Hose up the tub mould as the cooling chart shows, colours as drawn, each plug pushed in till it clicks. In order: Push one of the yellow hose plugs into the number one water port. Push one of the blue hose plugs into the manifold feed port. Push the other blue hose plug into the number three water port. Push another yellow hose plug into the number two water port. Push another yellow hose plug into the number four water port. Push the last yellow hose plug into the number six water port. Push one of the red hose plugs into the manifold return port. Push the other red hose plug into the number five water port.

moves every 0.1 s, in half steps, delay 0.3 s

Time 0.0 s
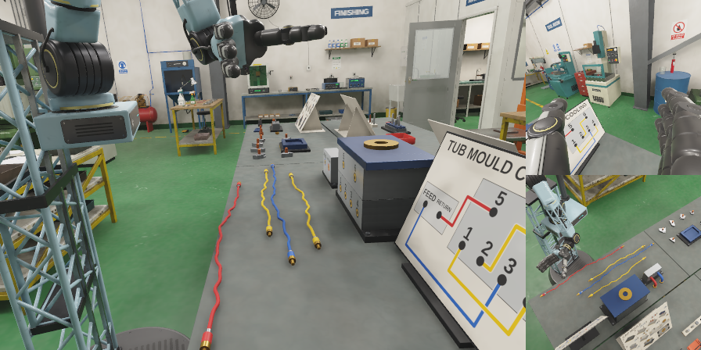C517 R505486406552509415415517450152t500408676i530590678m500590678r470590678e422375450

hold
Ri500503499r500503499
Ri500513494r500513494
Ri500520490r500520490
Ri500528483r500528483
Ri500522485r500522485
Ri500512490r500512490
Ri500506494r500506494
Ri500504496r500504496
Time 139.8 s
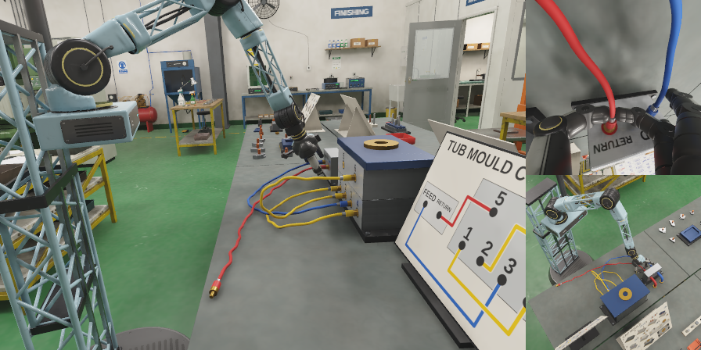C517 R551597580545585527494472596003t500484656i530594676m500510659r470595676e468436547

R498496498t500505497i500518491m500491494r500518490
R498498498t500495501i500524486m500508500r500522487
Rt500492502i500520487m500511501r500520486
R498496498t500499501i500514489m500505501r500515488
R490482498t500498501i500508493m500504501
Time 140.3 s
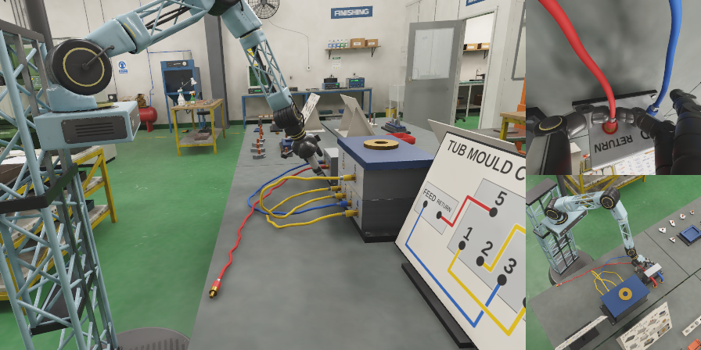C517 R550597579545585527494472596009t500481657i530614666m500514659r470613666e467435548

R482464499t500497500m500504500r500505496
R468442492500502500500t500494500m500506500
R457428480498506502500t500495500
R448430456498514502500
R445444431496522502500m500501500
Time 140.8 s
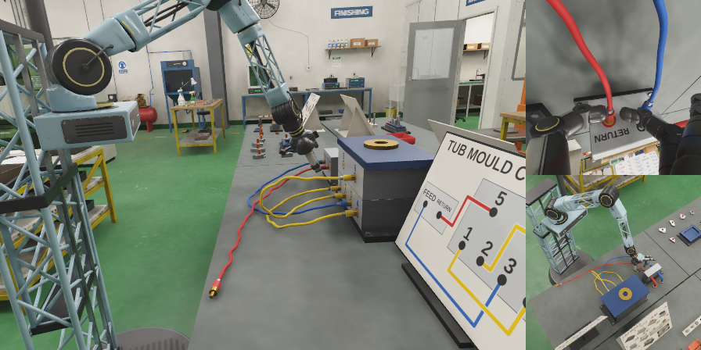C517 R547590578545585527494472596021t500477658i530624657m500522660r470625657e464428547

R444466413496526502500
R449482404496530504500
R453492398494532504500
R455496396494532504500
R453496396494532504500
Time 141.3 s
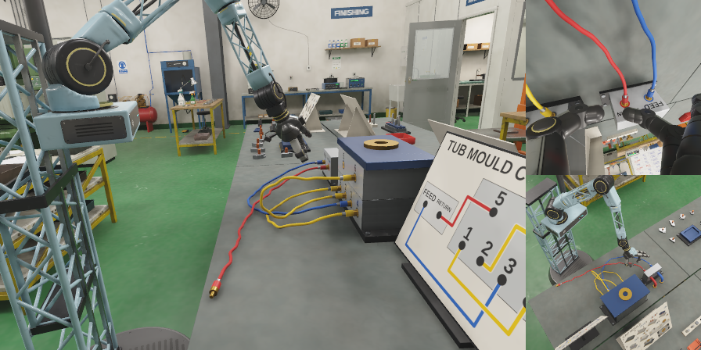C517 R533577560548586517513474596027t500474658i530625657m500524660r470625657e450413547

R455498396494532504500
R457498396496532504500
R455500396496534504500
R455500396496532504500
R455500396496532504500
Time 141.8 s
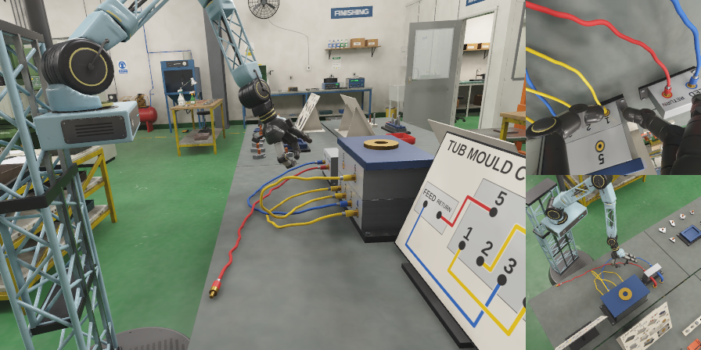C517 R521576533547588501540478589027t500474658i530625657m500524660r470625657e445409548

R455502398496532506500
R455502396496532506500
R455504396496532506500
R455504398496532506500
R457504398498532504500
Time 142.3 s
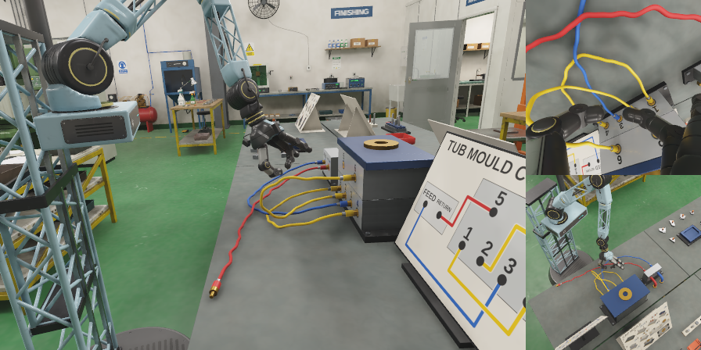C517 R510576506542590486565481574027t500474658i530625657m500524660r470625657e446407544

R455506398498532504500
R455508396498532506500
R455508398498530506500
R455508398500530506500
R455508398500532506500
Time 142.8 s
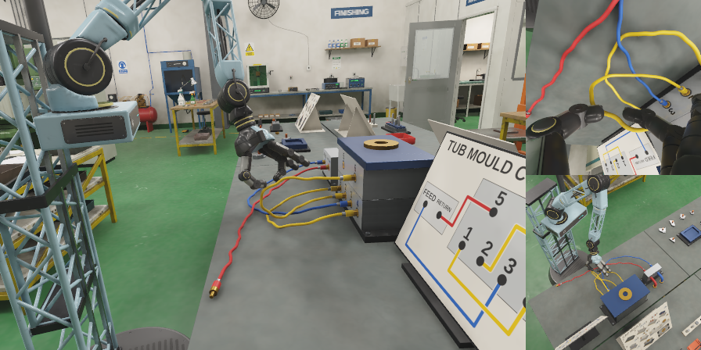C517 R498578479532591474584485552027t500474658i530625657m500524660r470625657e455407534

R455510398500532506500
R455510398500532506500
R455512398500532504500
R455512396502532504500
R453514396502532504500i500497503
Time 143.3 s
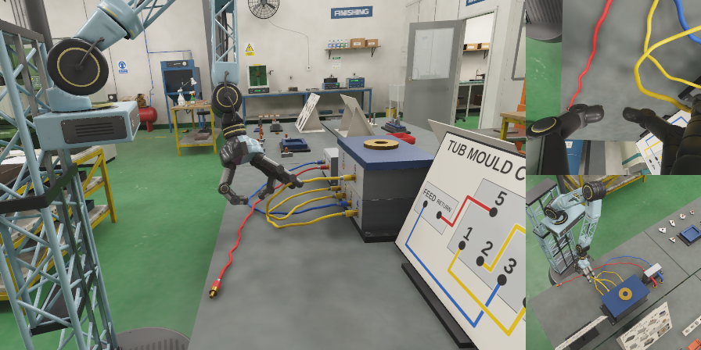C517 R486580452519592467596489527027t500474658i530625656m500524660r470625657e466408516

R455516396502530504500
R457524400502530506500
R460534406502530506500
R466552423502524504500
R475566445500516502500
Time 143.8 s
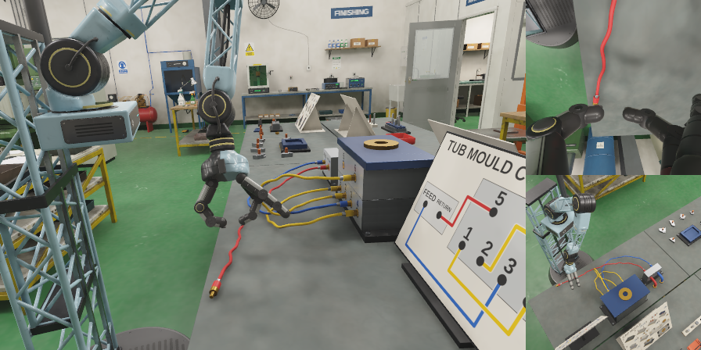C517 R474585425506594465600493499028t500474658i530625657m500524660r470625657e477412489

R489562472500508500500
R496546492
R498526500
R498510500
R500502500
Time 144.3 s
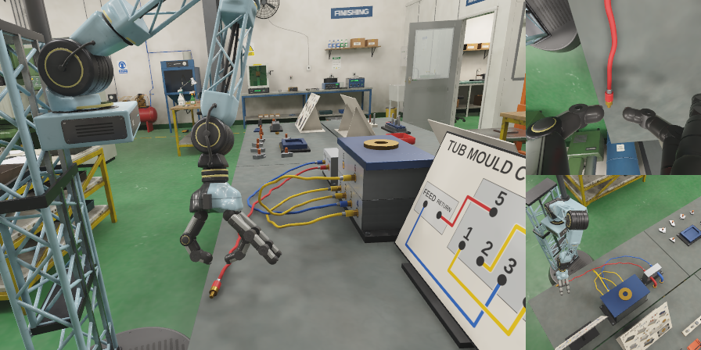C517 R469600412500594466599495486028t500474658i530625657m500524660r470625657e487426474

hold
hold
R498506496
R496514492e512520503
R493524488e518532497
R493532486e520538489
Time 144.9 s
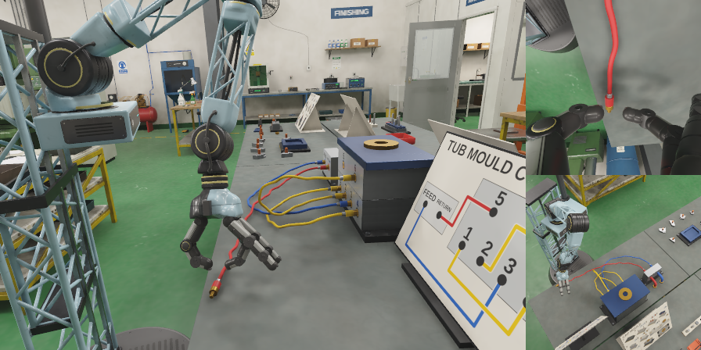C517 R469601412500594466599495486028t500474658i530625657m500524660r470625657e488428473

R495536488498502500500e519540487
R498536492e518540491
R500528498500500500500e514532497
R498518500e510522500
R500508500e504510498
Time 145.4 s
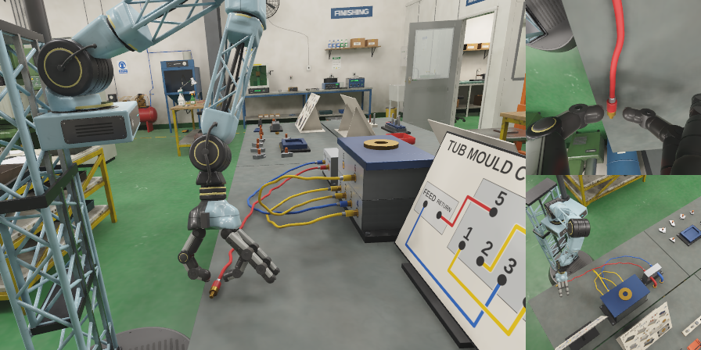C517 R467608409500594465599495485028t500474658i530625657m500524660r470625657e493438471

R500506500e502506498
Re502506500
Rt500499502
hold
R502512500
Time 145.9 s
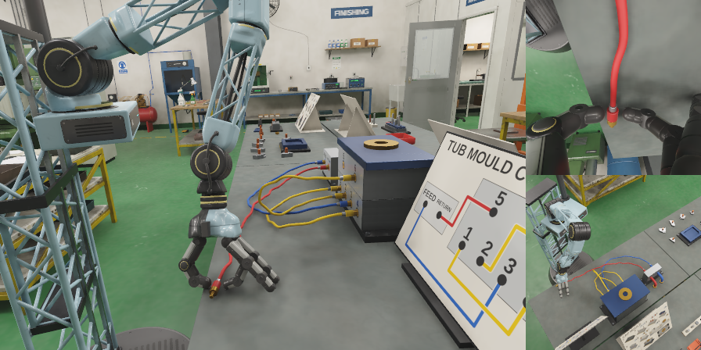C517 R467611409499594466599495485027t500475656i530625657m500524660r470625657e494440471

R502518500t500500502m500498500
R502518500t500503502m500495500
hold
Rm500496501
Rm500496501
hold
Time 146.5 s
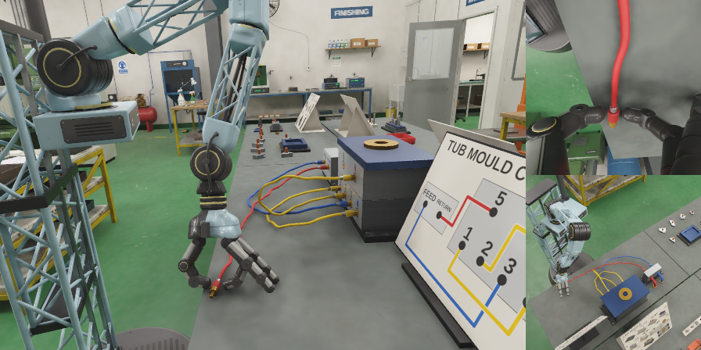C517 R467612409499594466599496485022t500476655i530626656m500522659r470625657e494440470

Rt500501503m500496501
Rt500501503m500496501
Rt500502503m500501501
Rt500501501i500498502m500495498r500499501
Rt500509497i500494505m500483490r500494505
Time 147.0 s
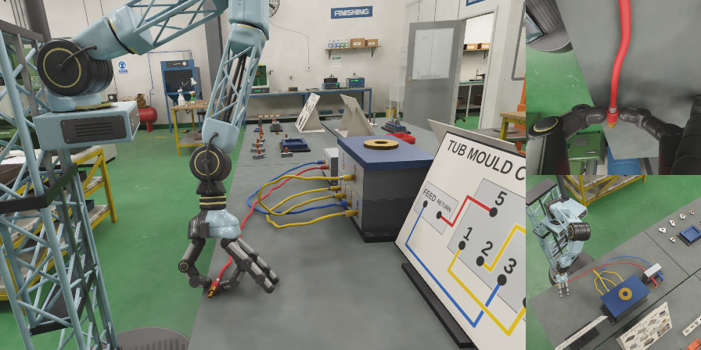C517 R467612409499594466599496485015t500478655i530626656m500516659r470625657e494440470

Rt500516492i500493506m500471481r500493506
Rt500518492i500492507m500470479r500492506
Rt500519492m500470479r500492506
Rr500492506
Rm500469479r500492505
Ri500492506r500492505
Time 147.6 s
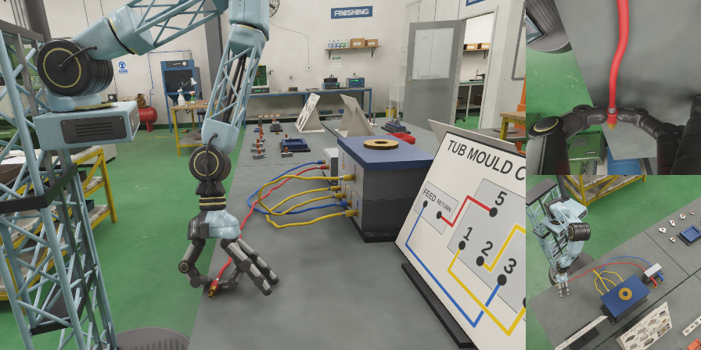C517 R467612409500594466599495485010t500480654i530625657m500514657r470617663e494441470

Ri500492507r500492505
R504512500t500519491r500492505
R504496500r500492505
R504478500496500502500i500491508r500493504
R502456500492500502500i500490508
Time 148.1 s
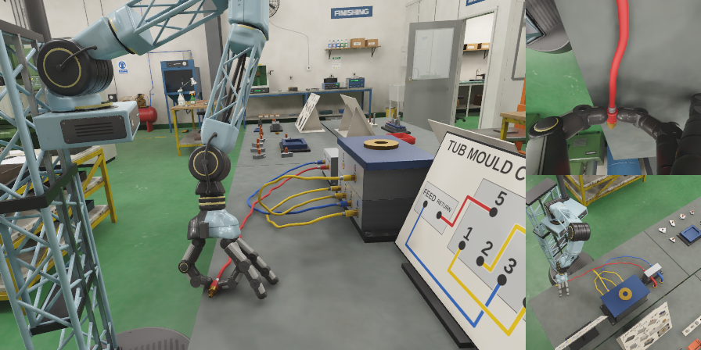C517 R467612409500594466599494485010t500480654i530624658m500514658r470605671e494440470

R502436506492498502500i500491507m500469477
R509420518492494502500t500516492i500492506m500472481r500497501
R517414529490486502500t500513494i500494504m500477485
R528420553492476502500
R539434572494468500500t500515492m500474483r500498500
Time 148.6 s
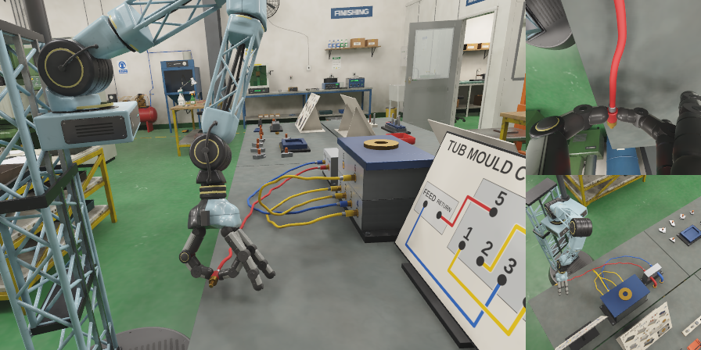C517 R468601410500593462599495487010t500481655i530611668m500514659r470597676e489430480

R546454578496462500500t500517490i500502498m500472479r500499500
R546468580498460500500t500519489m500469477
R546476582500460500500
R546476582500462500500t500521488m500467476
R546478580500462500500i500506496
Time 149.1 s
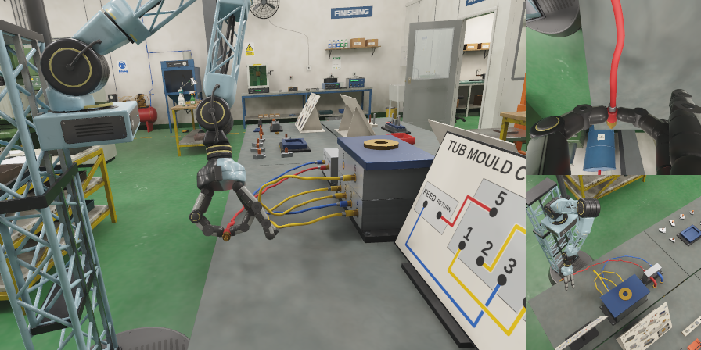C517 R477584425510591459599495513010t500481656i530603673m500514659r470594676e477416505

R546480582500460500500
R546482580500460500500
R546484580500460500500
R546484580502462500500
R546484578502462500500
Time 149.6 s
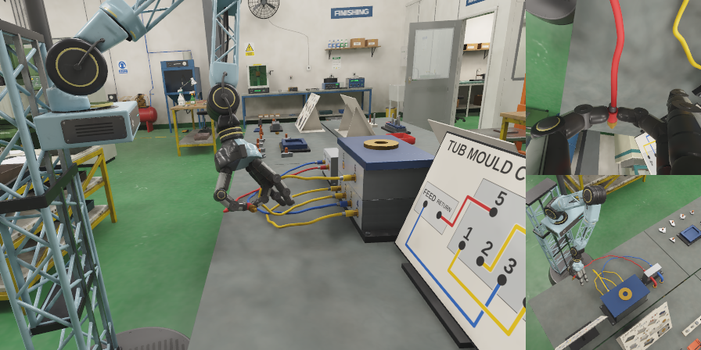C517 R489578447524591465588495547009t500481656i530602674m500514659r470594676e465410521

R546486578502460500500
R546488580502460500500
R546488580500460500500
R546488578500462500500
R546490580502462500500
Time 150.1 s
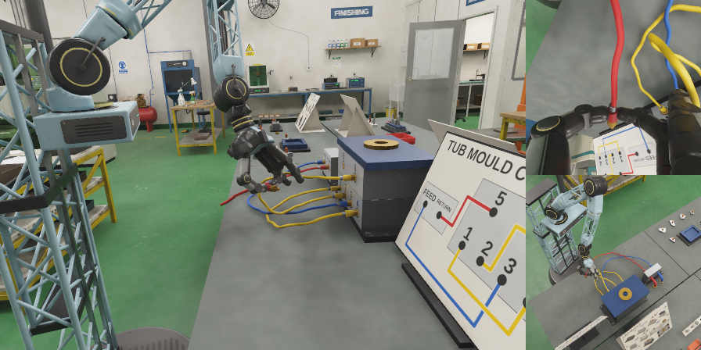C517 R501574468534591476566495575009t500481656i530602674m500514659r470594676e457405528

R546492578502460500500
R546492578502458500500
R544494580502460500500
R548494580502460500500
R550498576502462502500
